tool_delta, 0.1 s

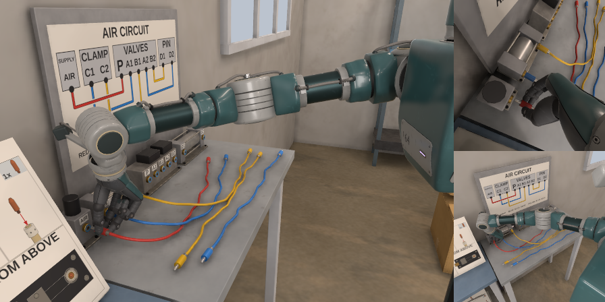R -249 407 606, -30 91 -30, 33 39 86, 8, tips 15 36 124, 23 59 125, 7 59 125, -10 43 56, -22 41 51. Base. Camera 454, 0 37 93, 100 0 0

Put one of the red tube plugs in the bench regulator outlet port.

R500500500500500500492t502519492i498491497m499489495r500500500l501499501 B500500500
